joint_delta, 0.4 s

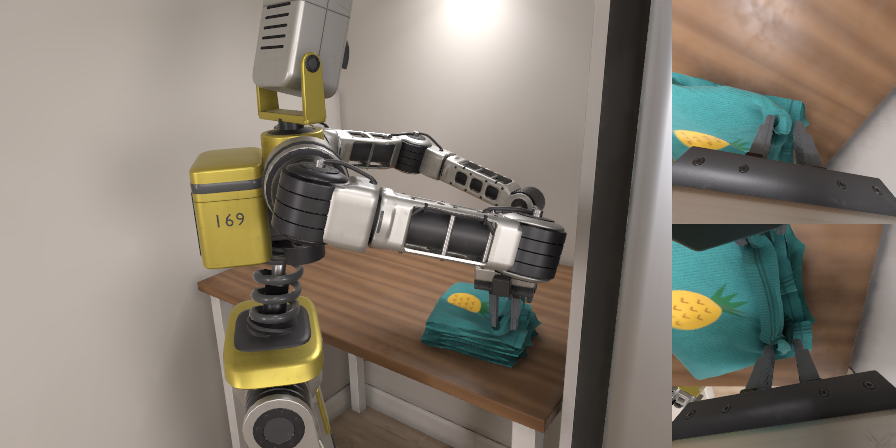R joints 74 7 -97 80 -105 77 -159, 431 32 882, 1 3 -100, 81 -59 -1, 27. L joints 79 25 -100 73 86 -73 -77, 512 133 883, -2 -1 -100, 81 -59 0, 27. Torso joints 482. Base. Camera 11 -893 1424, 10 95 -31, 99 -12 -6

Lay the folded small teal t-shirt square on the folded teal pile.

R506501491503483501508500 L496500505500489520502500 B500500500
